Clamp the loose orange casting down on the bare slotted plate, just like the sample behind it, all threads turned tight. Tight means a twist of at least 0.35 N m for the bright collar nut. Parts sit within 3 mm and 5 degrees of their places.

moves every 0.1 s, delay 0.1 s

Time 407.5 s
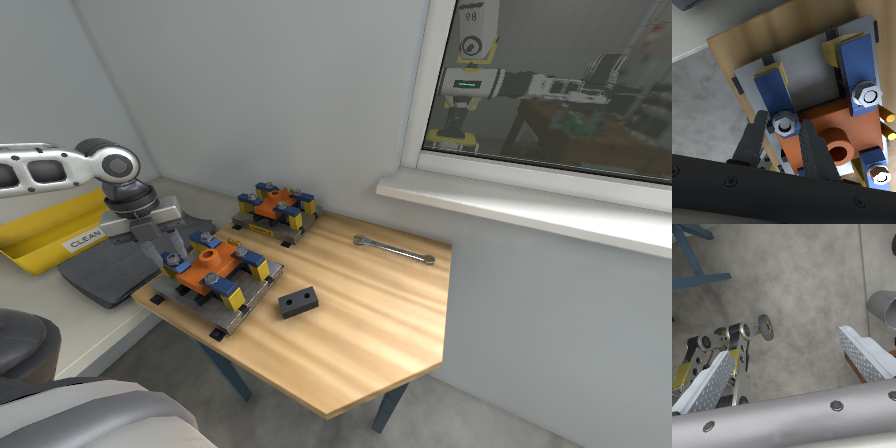C538 R616562236500600500587500450110e612534169 L410586335500600501573499568034e377515273

L500500500500444500500e500502501
L500500500500444500500
L500500500500447499500
L500500500500462499500
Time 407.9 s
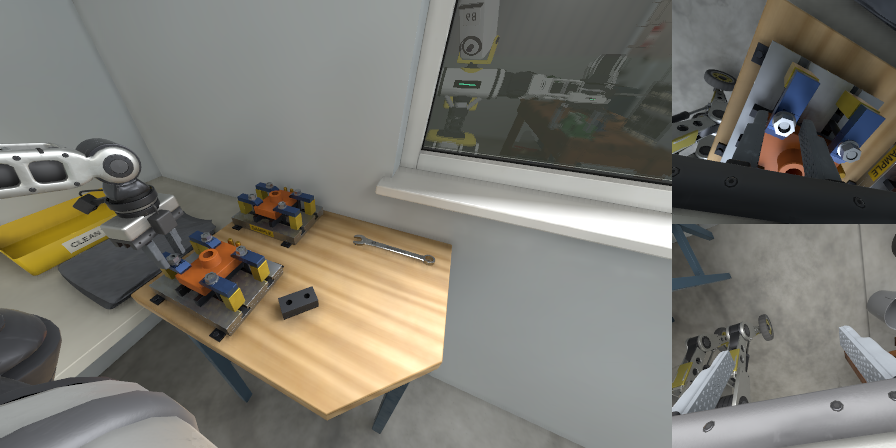C538 R616562236500600500587500450110e612534169 L410586335500600501501499600034e377515273

L500500500500478500466
L499500500500490500500
L500501500500497500500
L500501500500506500500
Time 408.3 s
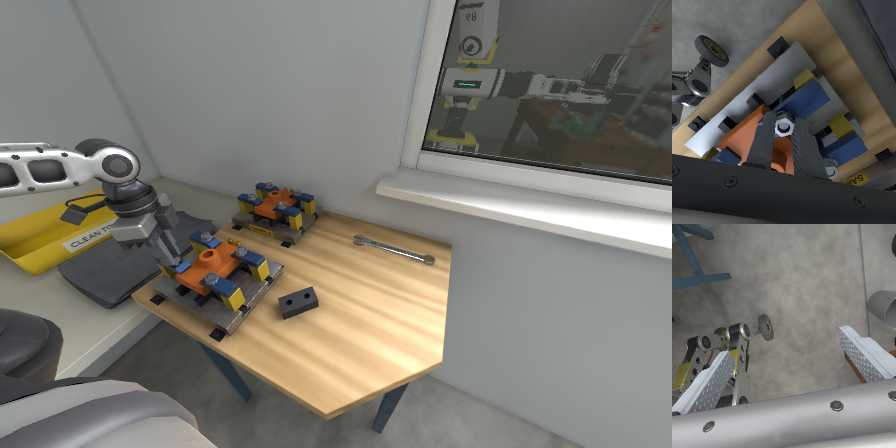C538 R616562236500600500587500450110e612534169 L409586336500600501480500598018e377515273

L501501500500517500500
L501501500500533500500
L501501500500547500500
L501501500500553500500
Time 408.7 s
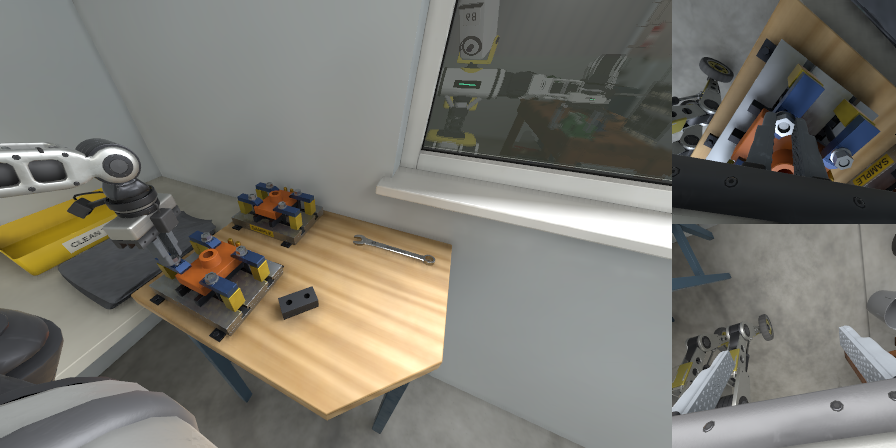C538 R616562236500600500586500450110e612534169 L410586336500600501525499597018e377515273

L500501500500553500500
L500501499500553500500e499504499
L500501499500553500500
L500501499500553500500
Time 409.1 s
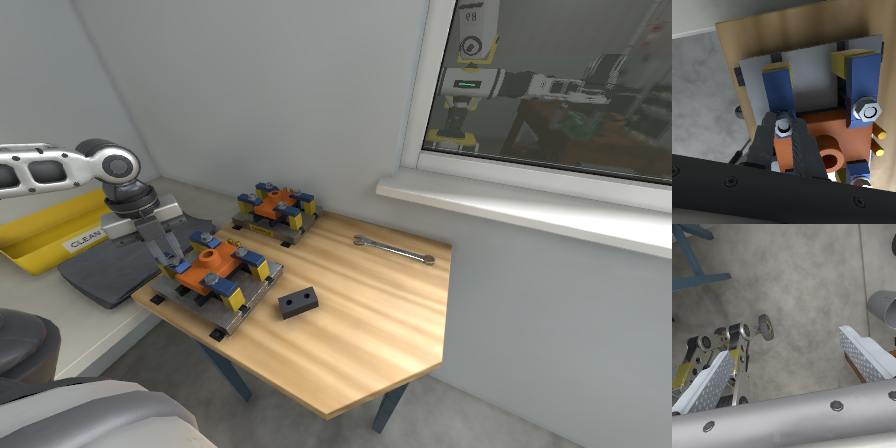C538 R616562236500600500587500450110e612534169 L410586336500600501586499551018e377516273

L500501500500553501500
L500501500500553501500
L500501500499554501500
L500501500500554500500
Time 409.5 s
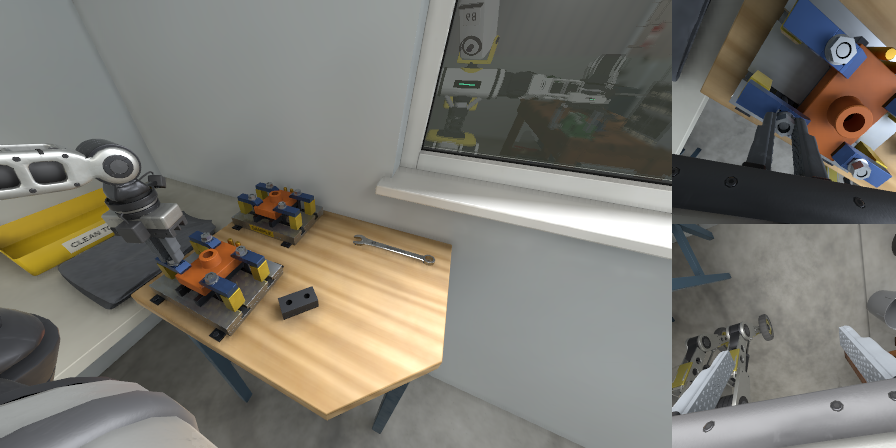C538 R616562236500600500587500450110e612534169 L410586336500600501597500474018e377516273

L500501500500553500500e499504499
L500500499500553500500
L500500500500553501500
L499500500500553501500
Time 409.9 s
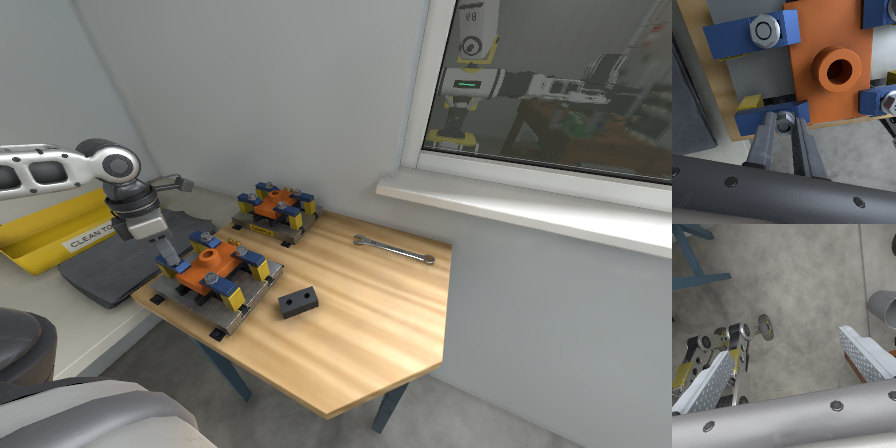C538 R616562236500600500587500450110e612534169 L410586335500600500550500413018e377517273

L499500500500553500500
L499500500500553500500
L500500500500553501500
L500500500500553501500e499504500
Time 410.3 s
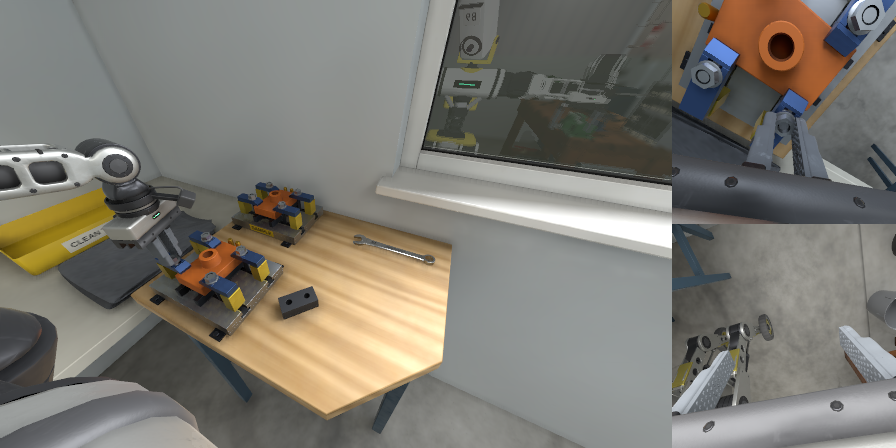C538 R616562236500600500586500450110e612534169 L410586335500600500474500403018e377517273

L500500500500553500500
L500500500500554500500
L500500500500554500500
L500500500500553500500
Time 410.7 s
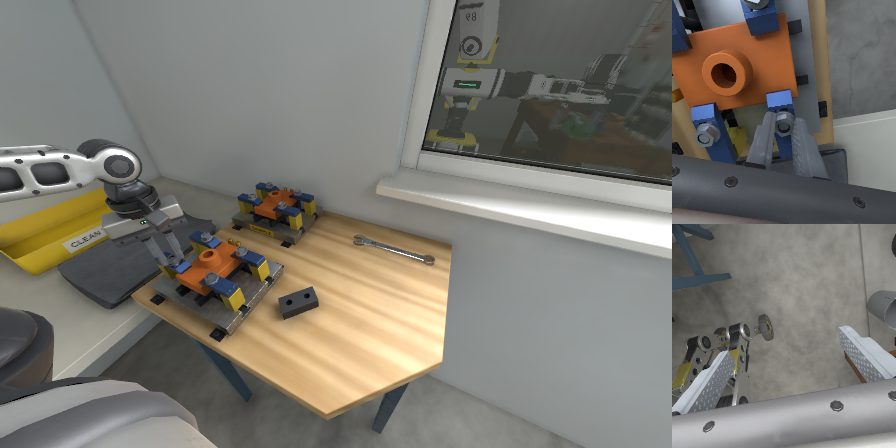C538 R616562236500600500587500450110e612534169 L410586335500600500413500451018e376518273

L500500500500553500500
L500500500500553500500
L500500500500549500500e499502498
L500500500500531499500
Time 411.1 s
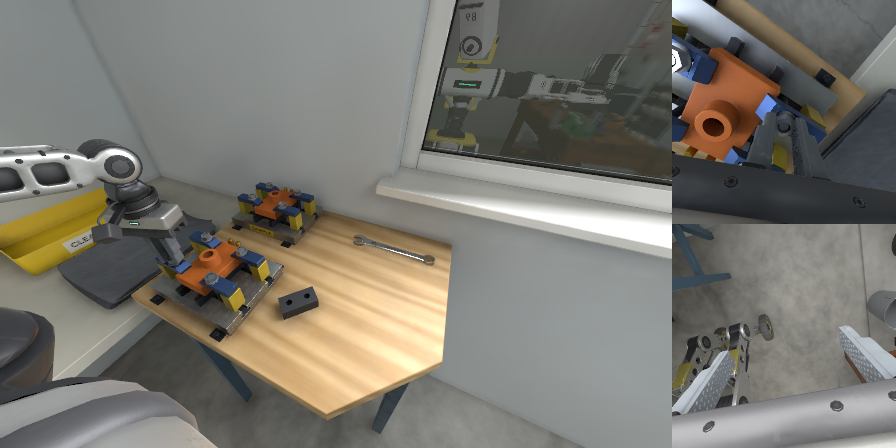C538 R616562236500600500587500450110e612534169 L410586335500600500403500525018e376518273

L501500500500512499500
hold
hold
hold
hold
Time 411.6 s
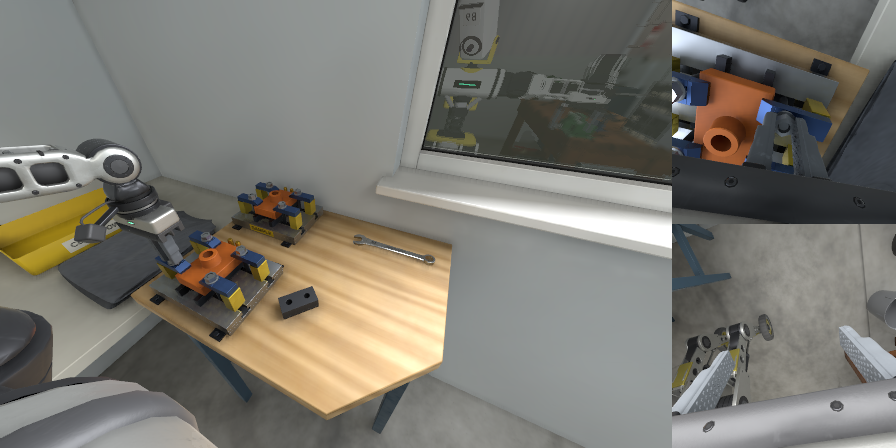C538 R616562236500600500587500450110e612534169 L410586335500600500406500535018e376518273

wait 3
L501501501500493500516
L501501501500484500500
L500501500500468500500
L499500500500453500500
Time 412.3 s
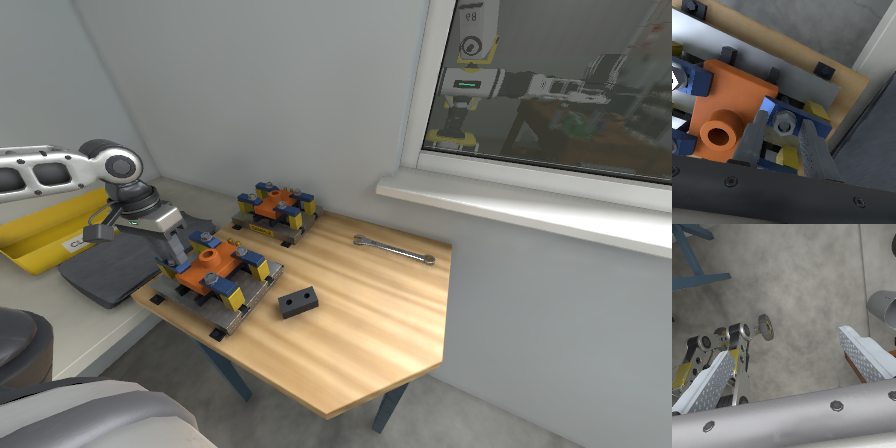C538 R616562236500600500587500450110e612534169 L410586336500600500401500510034e376518273

L499500500500446500500
L500500500500444500500e499500498
L500500500500444500500
L500500500500444500500
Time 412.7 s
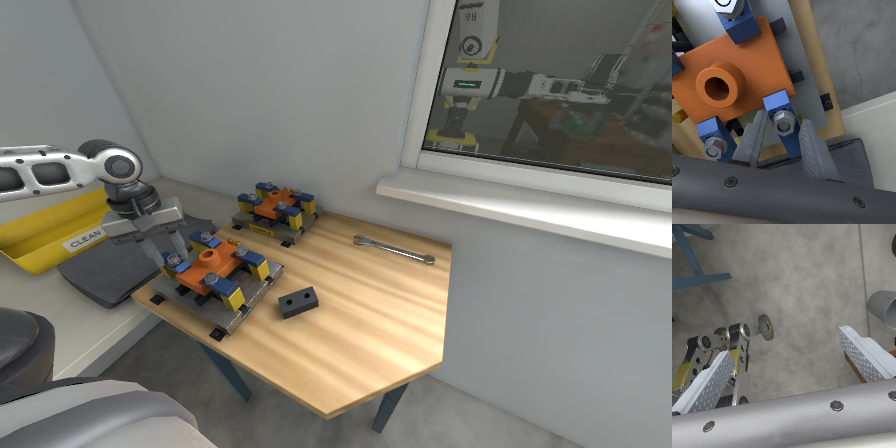C538 R616562236500600500587500450110e612534169 L410586336500600500424500435034e376518273

L500500500500444500500
L500500499500444500500
L500500499500444500500e499501498
L500500500500444500500
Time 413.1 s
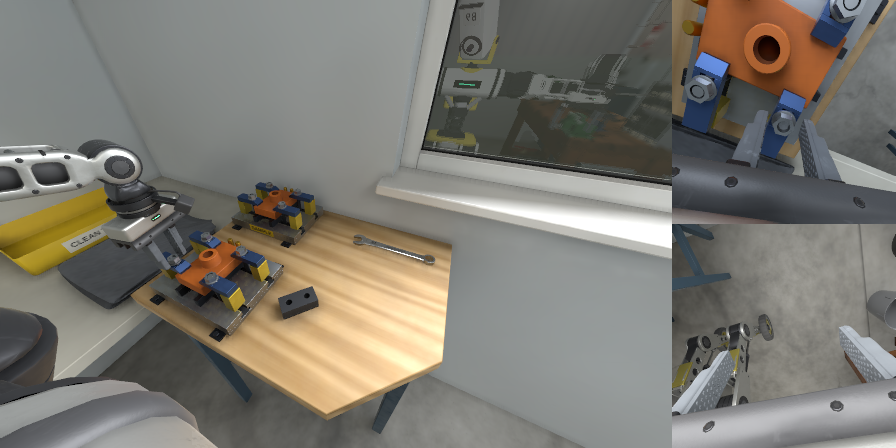C538 R616562236500600500587500450110e612534169 L410586335500600500498500400034e376517273

L500500501500444500500
L500500500500444500500
L500500500500444499500
L500500500500444499500
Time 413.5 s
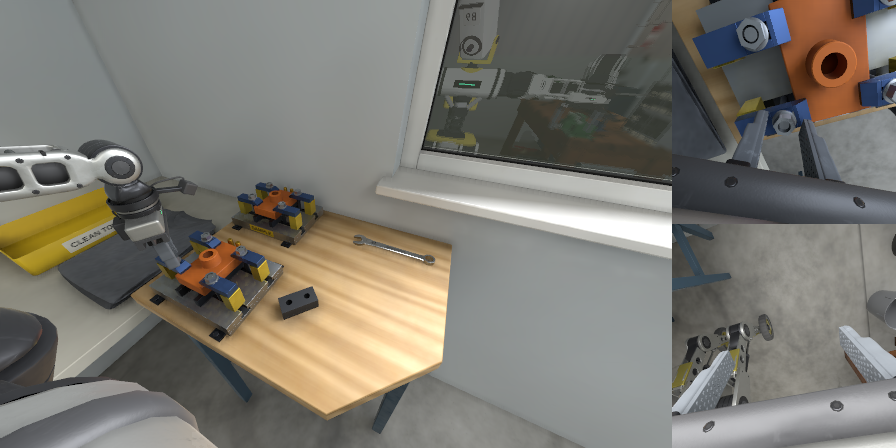C538 R616562236500600500587500450110e612534169 L410586335500600500572500431034e377516273

L500500500500444500500e500501500
L500500500500444500500
L500500500500444500500
L500500500500444500500
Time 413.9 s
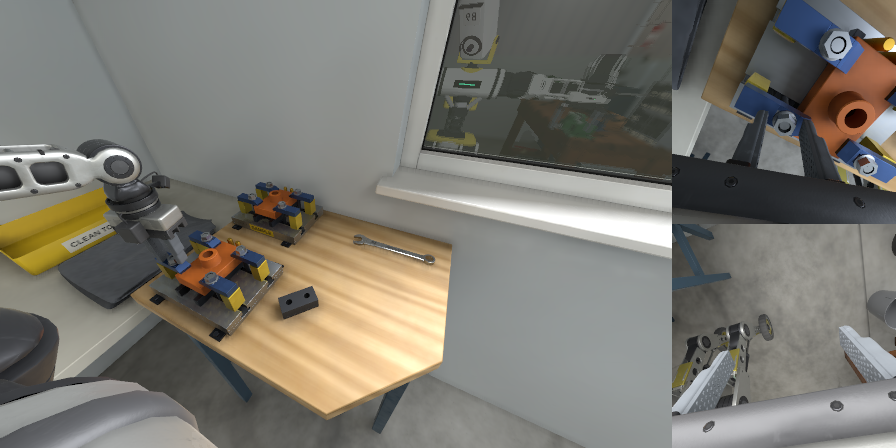C538 R616562236500600500586500450110e612534169 L410586336500600501600500507034e377516273

L500500500500444500500
L500500500500444499500
L500500500500444499500e500501500
L500500500500444500500
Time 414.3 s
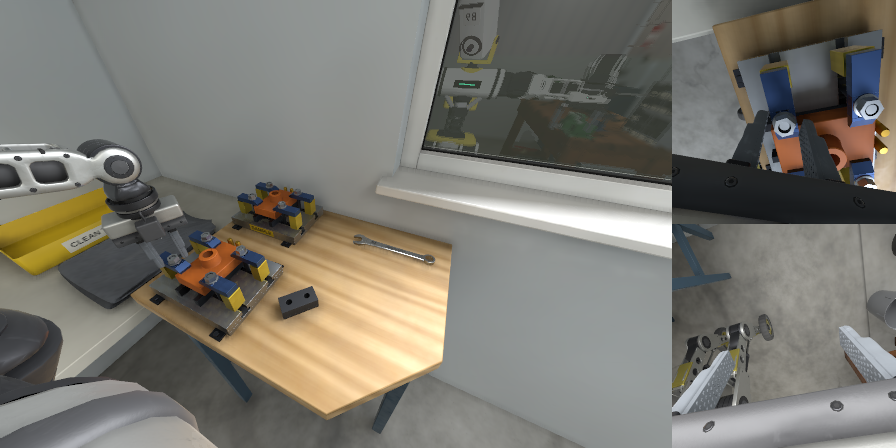C538 R616562236500600500586500450110e612534169 L410586335500600500562499579034e377515273

L500500500500444500500
L500500500500447500500
L500500500500462500500
L500501500500478500466
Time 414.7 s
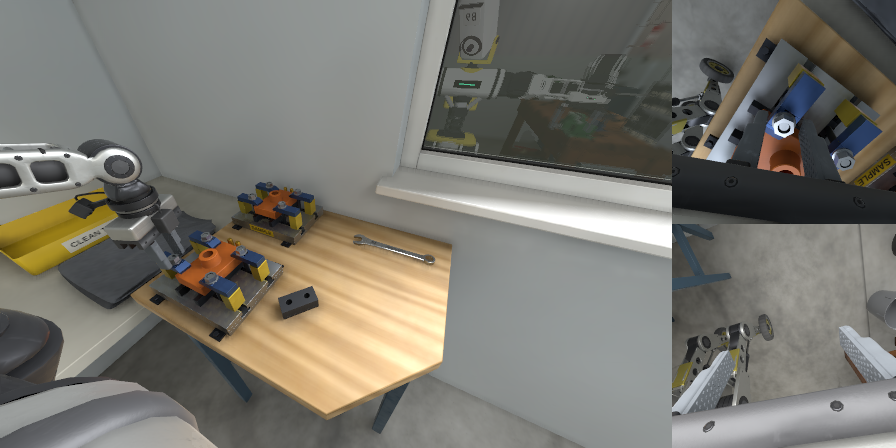C538 R616562236500600500587500450110e612534169 L410586336500600500494500600034e377515273

L500500500500490500500
L500500500500499500500
L500500500500520500500
L500500500500542500500
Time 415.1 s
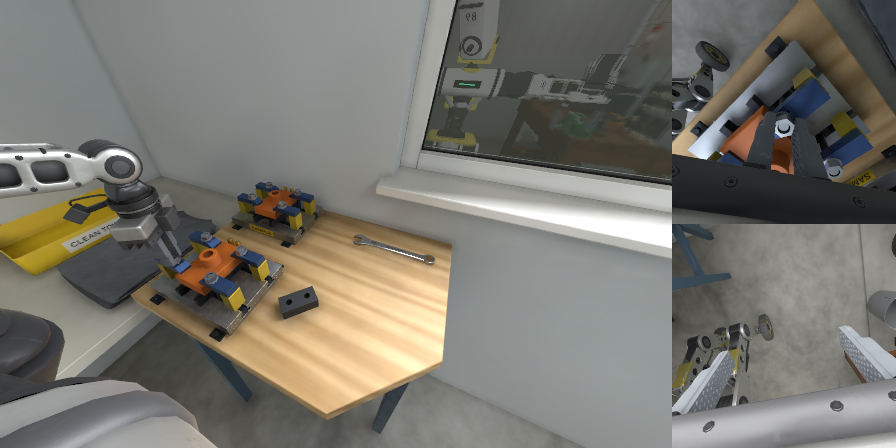C538 R616562236500600500587500450110e612534169 L410586335500600500497500600018e377514273

L501500500500553500500e499504500
L500500500500554500500
L500500500500554500500
L500500500500554500500
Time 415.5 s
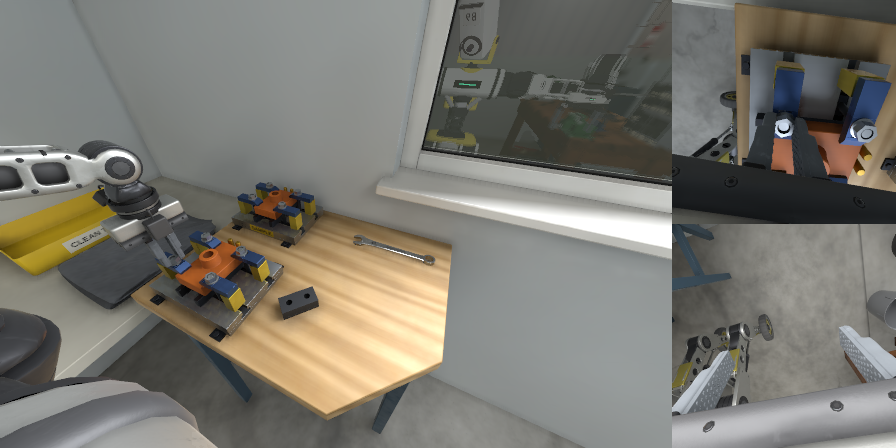C538 R616562236500600500587500450110e612534169 L410587336500600501569499573018e377516273

L500500500500555500500
L500500500500555500500
L500500500500554501500e499505500
L500500500500554501500
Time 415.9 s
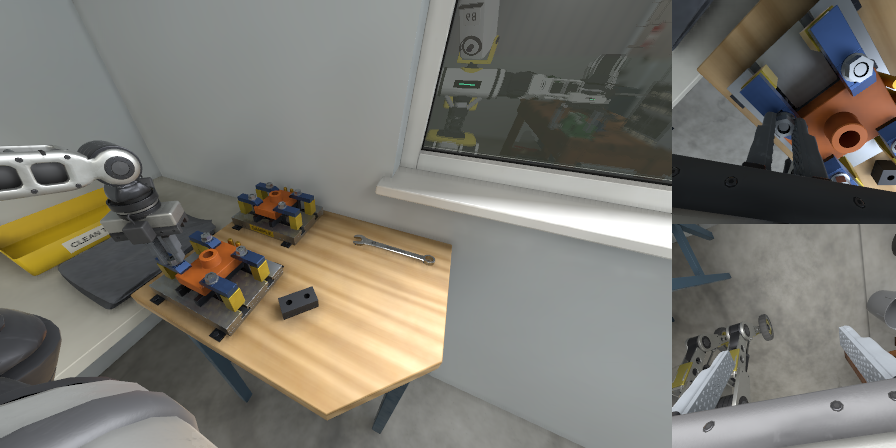C538 R616562236500600500587500450110e612534169 L410587336500600500600500500018e377516273

L500500500500554500500
L500500500500554500500
L500499500500554500500
L500499500500555501500
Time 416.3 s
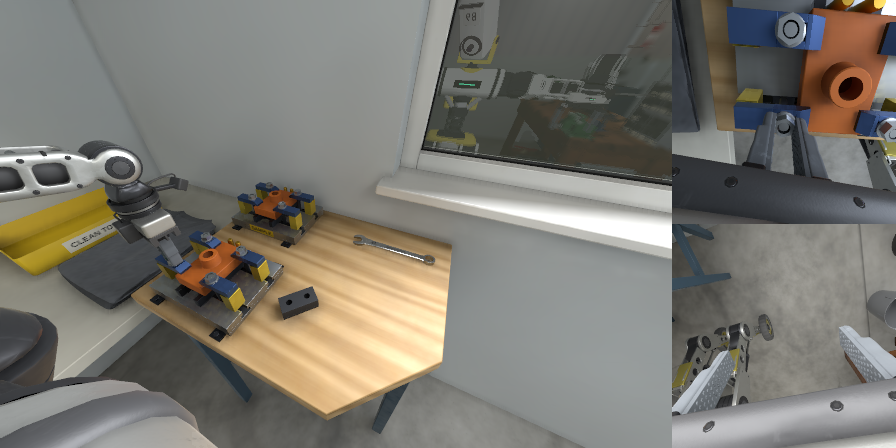C538 R616562236500600500586500450110e612534169 L410587336501600500570500428018e377517273

L500499500501555501500
L500500500501554500500
L499500500500554500500e499504499
L500499500500554500500
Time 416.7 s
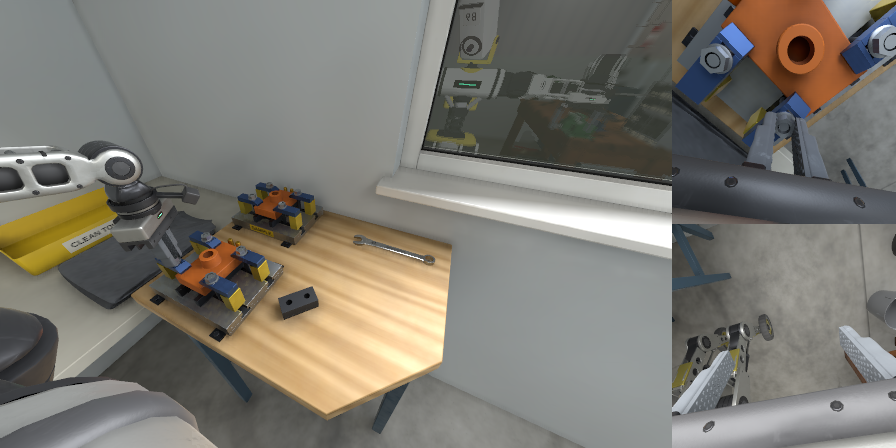C538 R616562236500600500587500450110e612534169 L410587335500600500496500400018e377517273

L500499500500555500500
L500499500501555500500
L500500500501554500500
L500499500501554500500
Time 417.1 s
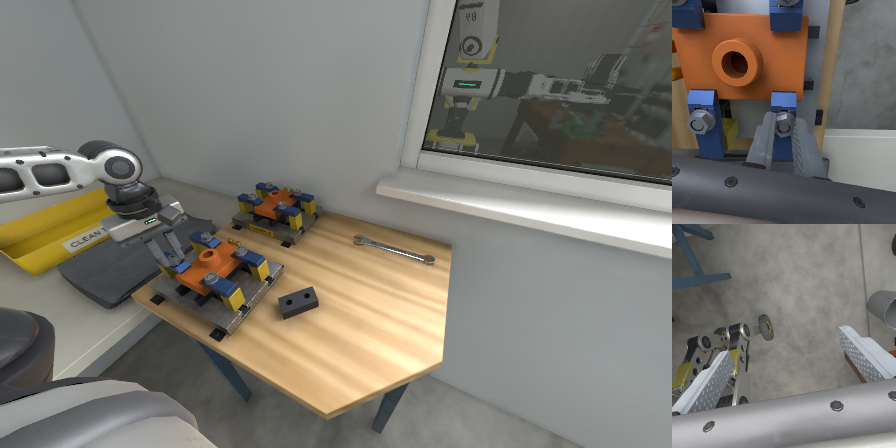C538 R616562236500600500587500450110e612534169 L410587335500600500425500434018e376517273

L500499501500554500500
L500499501500554500500
L501499500501555500500e499503498
L501499500501551500500
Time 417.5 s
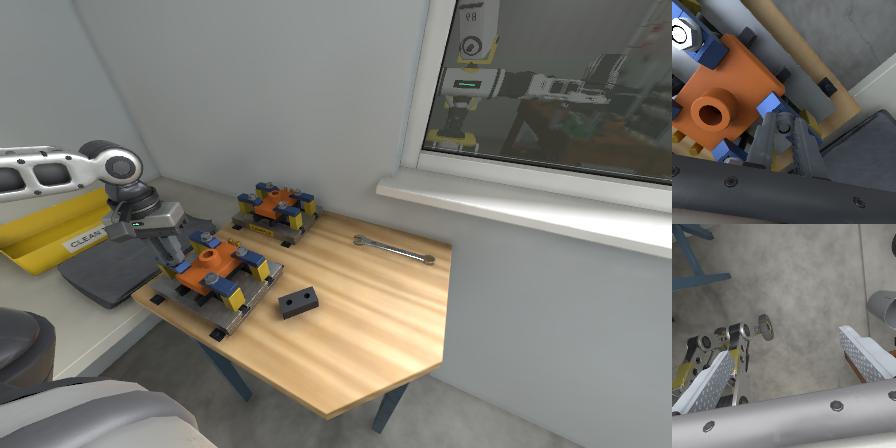C538 R616562236500600500587500450110e612534169 L410587335500600500400500508018e376518273

L501499501500532500500
hold
L500499500501502499500
hold
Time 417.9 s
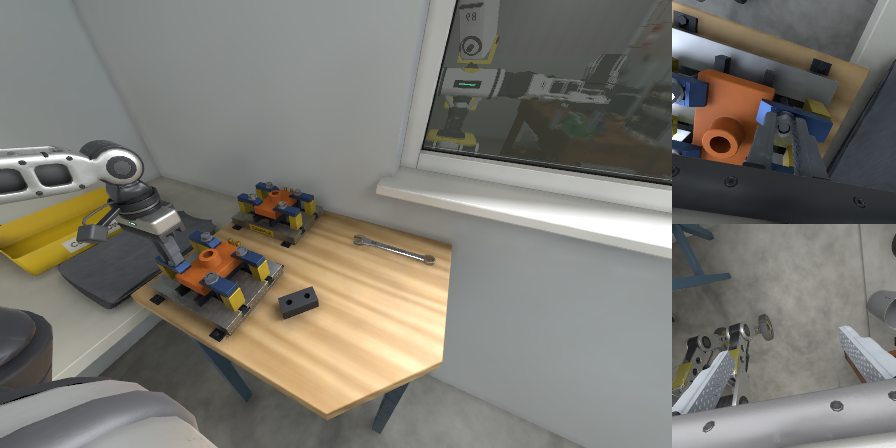C538 R616562236500600500586500450110e612534169 L410587335500600500407500536018e376518273

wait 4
L501498500
hold
hold
L500498501500493500516
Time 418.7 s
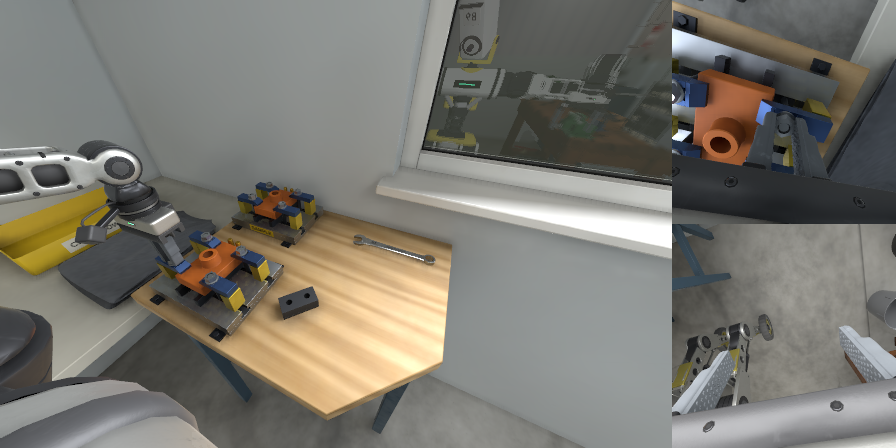C538 R616562236500600500587500450110e612534169 L410587335500600500407500536018e376518273

L500499501500484500500
L500500499500468500500
L500501499500453499500
L500500500500446499500
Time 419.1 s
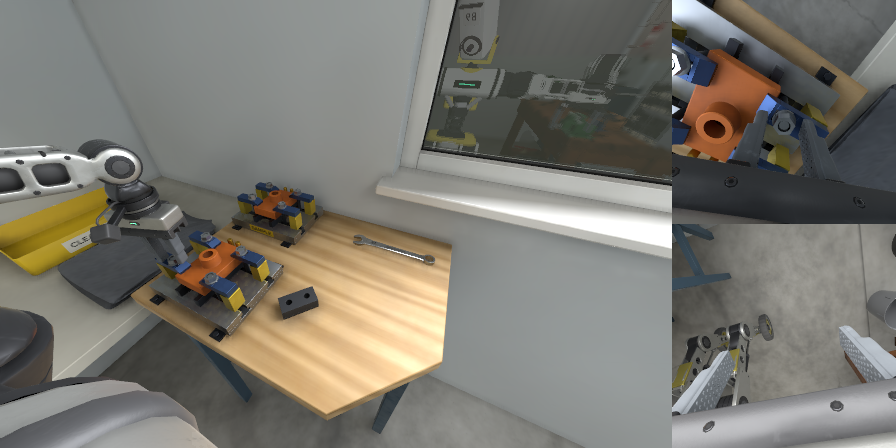C538 R616562236500600500587500450110e612534169 L410586335500600500400500492034e376518273

L499500500500444500500e500501500
L499500500500444500500
L500500500500444500500
L500500500500444500500
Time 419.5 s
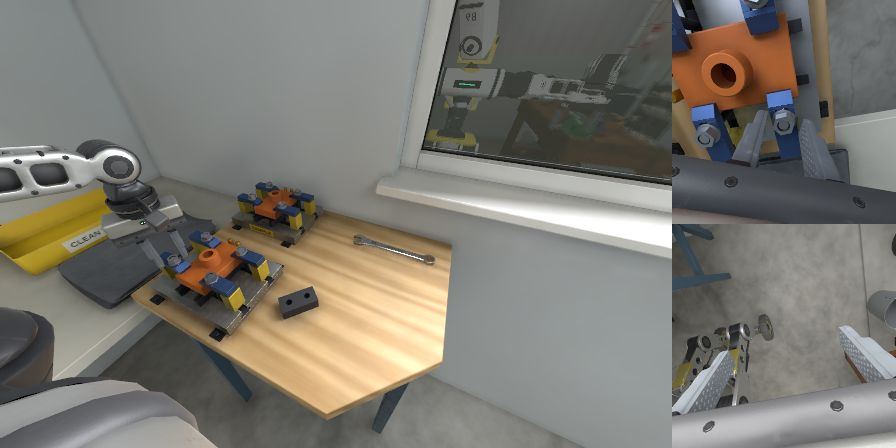C538 R616562236500600500586500450110e612534169 L410586336500600501439501421034e376517273

L501500500500444500500
L500500500500444500500
L500500500500444499500e500502500
L500500500500444499500
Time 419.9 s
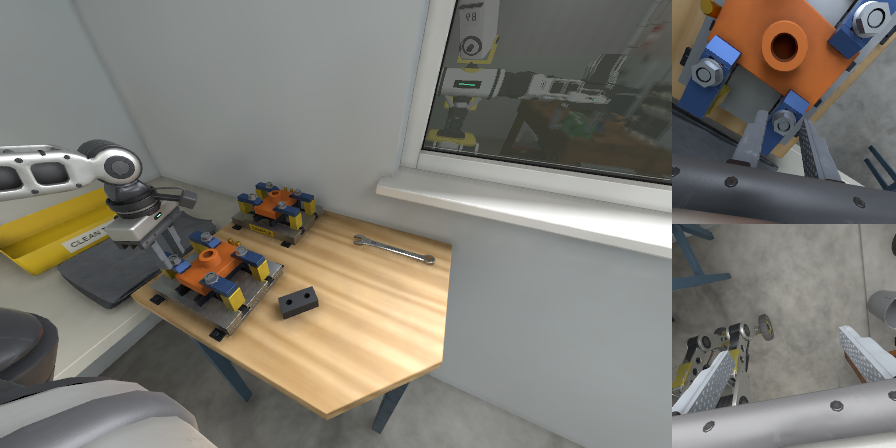C538 R616562236500600500587500450110e612534169 L410586336500600501517501402034e377517273

L500500500500444500500
L500500500499444500500
L500500500500444500500
L500500500500444500500
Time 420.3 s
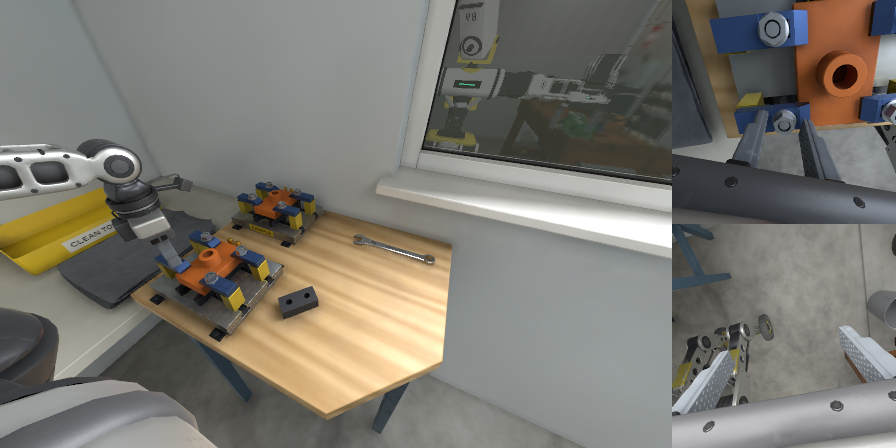C538 R616562236500600500586500450110e612534169 L410586336500600500585500447034e377516273

L500500500500444499500e500501500
L500500500500444499500
L500500500500444500500
L500500500500444500500
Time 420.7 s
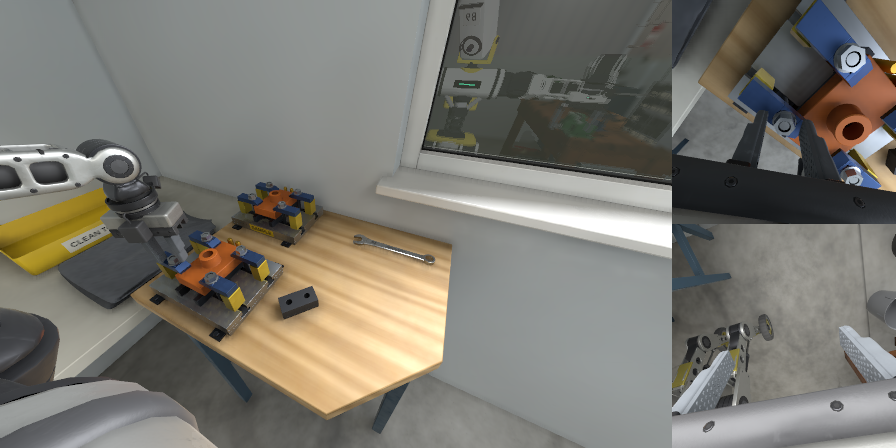C538 R616562236500600500587500450110e612534169 L410586336500600500596500527034e377516273

L500500500500444500500
L500500500500444500500
L500500500500444499500e500501500
L500500500500444499500
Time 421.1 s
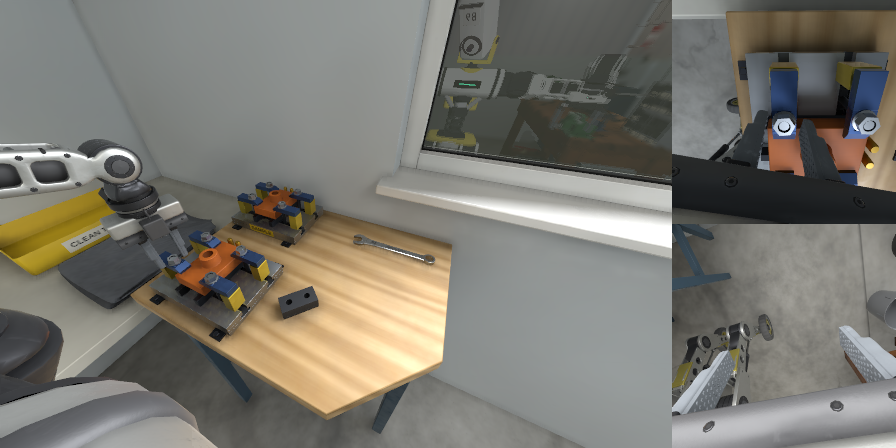C538 R616562236500600500587500450110e612534169 L410586336500600500545500589034e377515273

L500500500500447500500
L500501500500462500500
L500501500500478500466
L500500500500489500500
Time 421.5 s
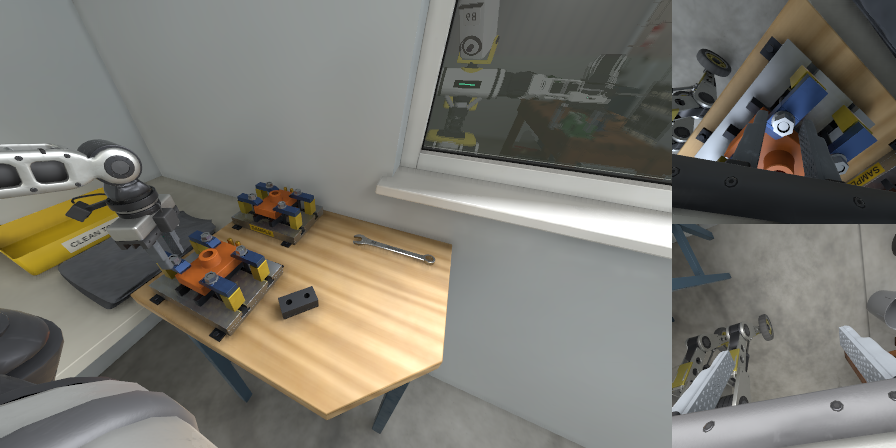C538 R616562236500600500587500450110e612534169 L410586336500600500489500599018e377515273

L500500500
L500500500500507500500
L501500500500518500500
L501500500500533500500
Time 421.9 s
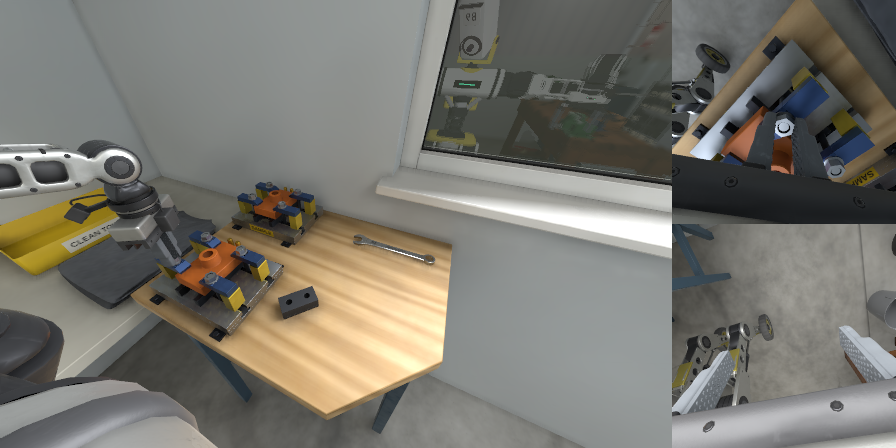C538 R616562236500600500586500450110e612534169 L410586336500600500497500600018e377515273

L501500500500545500500
L500500500500551500500
L500500500500552500500e499505500
L500500500500552500500
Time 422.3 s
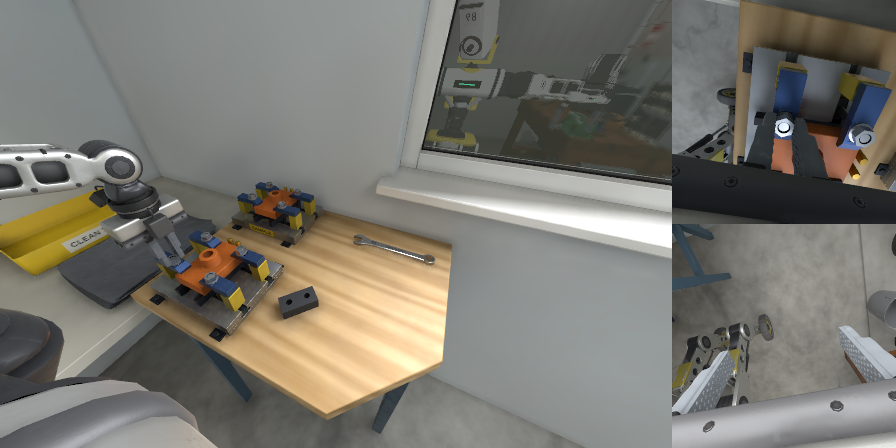C538 R616562236500600500586500450110e612534169 L410587336500600500564500577018e377515273

L500500500500552500500
L500500500500552500500
L500500500500552500500
L500500500500552500500
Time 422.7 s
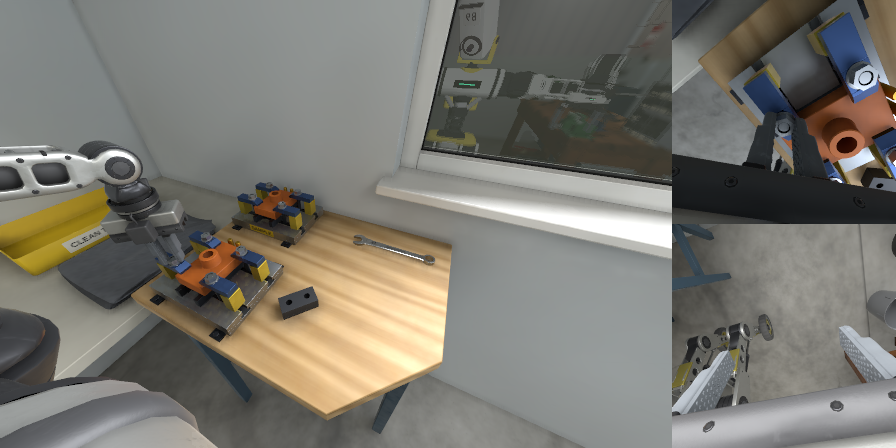C538 R616562236500600500587500450110e612534169 L410587336500600500599500511018e377516273

L500500500500552500500
L500500500500553500500
L500500500501553500500e499503498
L500500500501552500500
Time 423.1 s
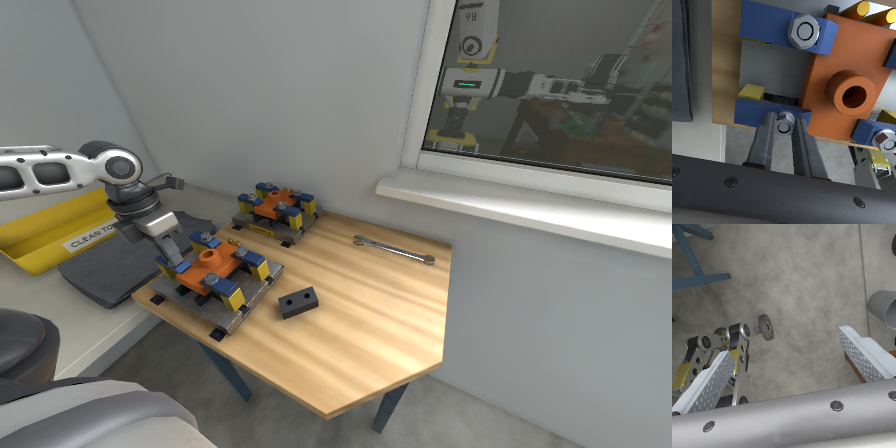C538 R616562236500600500586500450110e612534169 L410587336501600500578500438018e377517273

L500500500500552501500
L500500500500552501500
L500500500501552500500
L499500500501552500500
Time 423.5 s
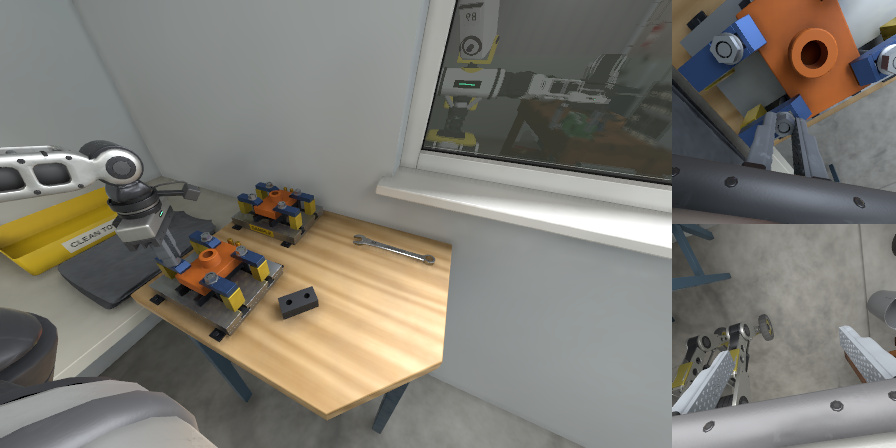C538 R616562236500600500586500450110e612534169 L410587335500600500513500401018e377517273

L500500500500552500500
L499500500500553500500e499504499
L499500500501553500500
L499500500501552500500
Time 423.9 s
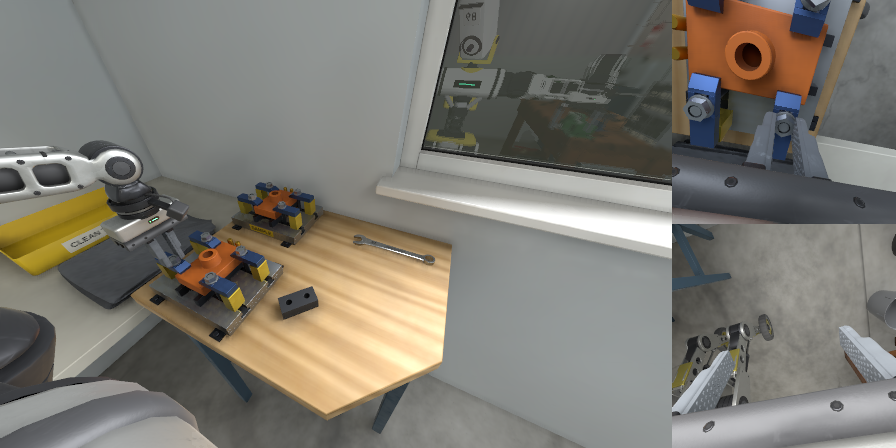C538 R616562236500600500587500450110e612534169 L410587335500600500439500420018e376518273

L500500501500549500500
L500500501500532500500
hold
hold
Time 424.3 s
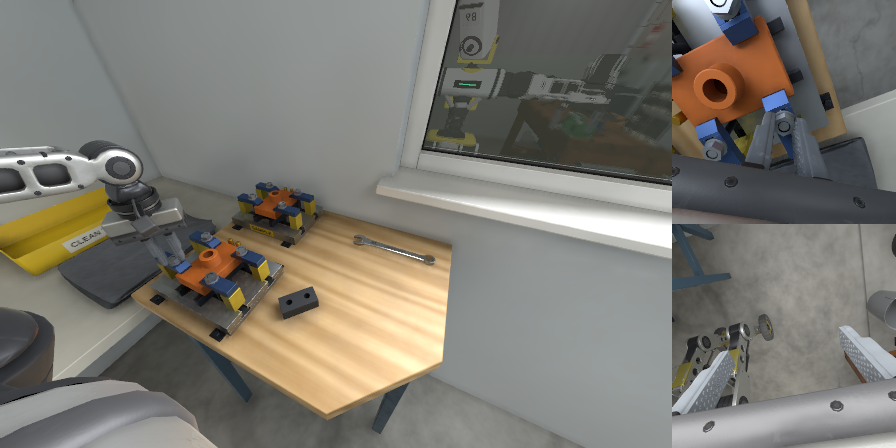C538 R616562236500600500587500450110e612534169 L410587336500600500411500455019e377518273

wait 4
L501501499
hold
hold
L501501499500502500512
hold
hold
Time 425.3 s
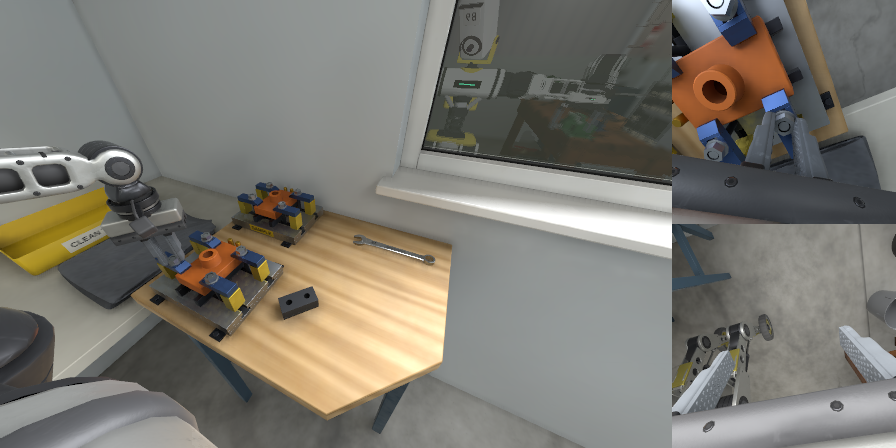C538 R616562236500600500587500450110e612534169 L410587335500600500410500456031e376518273

hold
hold
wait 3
L499500501
hold
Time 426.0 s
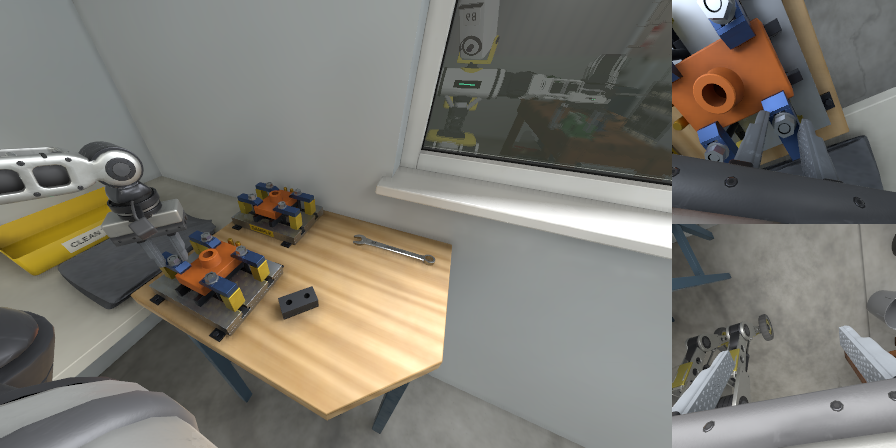C538 R616562236500600500586500450110e612534169 L410587336500600501410500457031e376518273

L499500500
hold
hold
L505488500500499500500
L512476500500499500540
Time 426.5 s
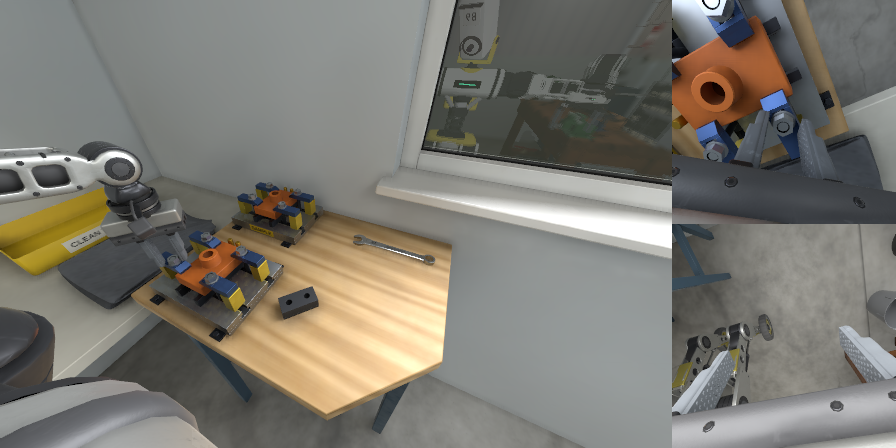C538 R616562236500600500587500450110e612534169 L410585335500600501410500456031e377518273

L522470500500499500540
L531469501500498500540
L538471501500498500539
L540473501500498500500
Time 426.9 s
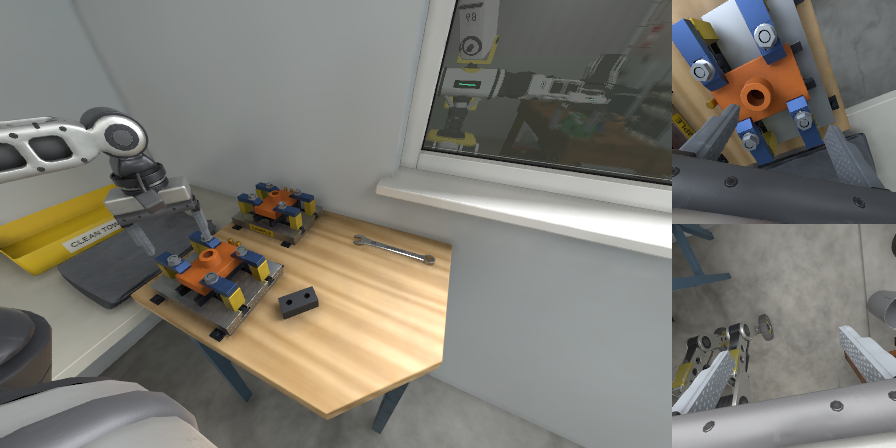C538 R616562236500600500586500450110e612534169 L423572336500600501411500454110e378521279

L541475501499497500500
L539477501
L533482501500498499500
L525487501
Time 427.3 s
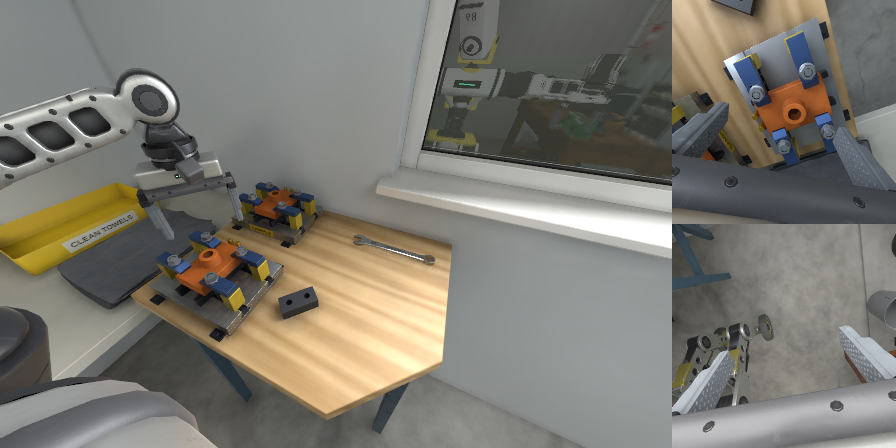C538 R616562236500600500587500450110e612534169 L439562336500600501413500451110e384529294

L513493500500499500500
L504498500
hold
hold
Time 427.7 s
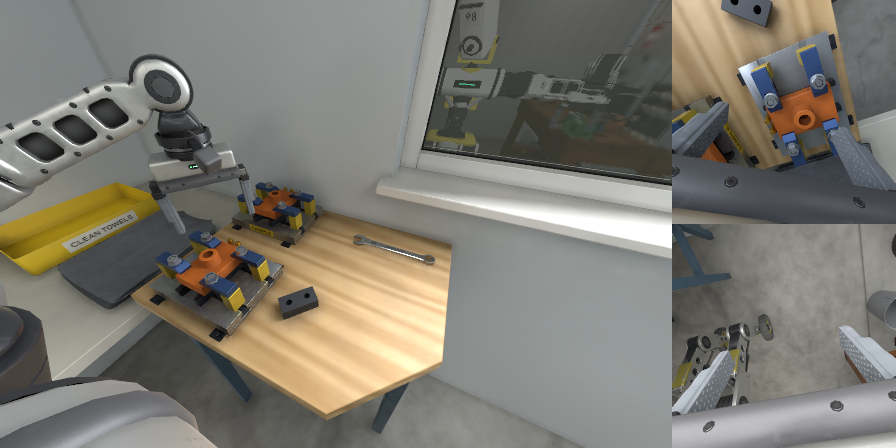C538 R616562236500600500587500450110e612534169 L442560336500600501413500450110e386531298

hold
hold
hold
hold
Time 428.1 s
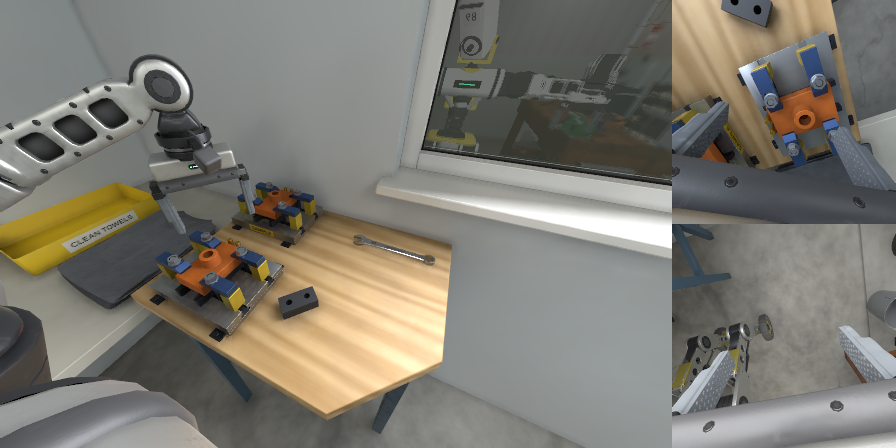C538 R616562236500600500587500450110e612534169 L442560336500600501413500450110e386531298

hold
hold
hold
hold
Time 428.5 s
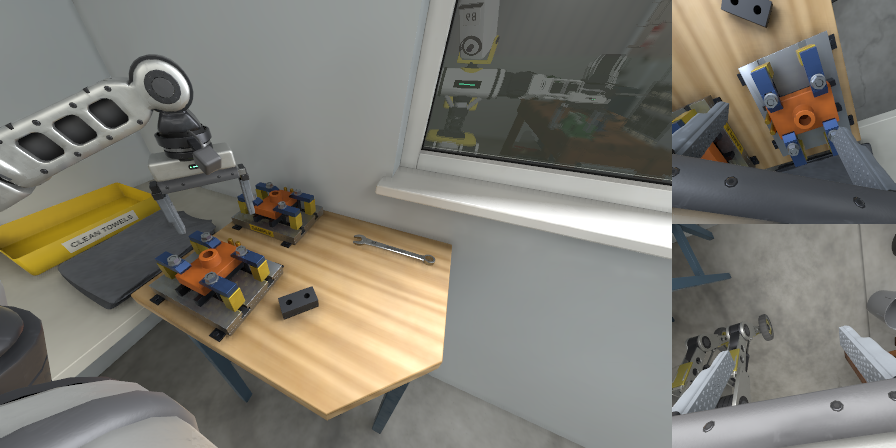C538 R616562236500600500587500450110e612534169 L442560336500600501413500450110e386531298

done
